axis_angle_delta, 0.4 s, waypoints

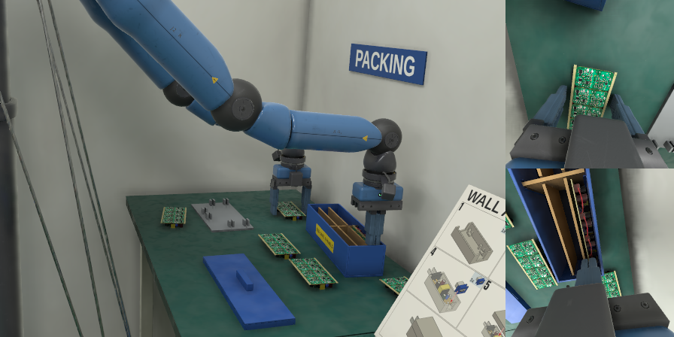R 650 -226 74, 1 0 -100, 99 -11 1, 1. L 620 173 17, 0 0 -100, -100 6 0, 78. Base. Camera 16 -1283 511, 31 92 -24, 95 -31 5

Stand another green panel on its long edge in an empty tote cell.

right position: 0.0 0.0 0.0; rotation: -0.99 -0.03 0.12 0.1; gripper: 1.6
left position: 0.0 0.0 0.0; rotation: 0.68 -0.67 0.29 0.5; gripper: 5.6
base: 0.0 -0.1 0.0
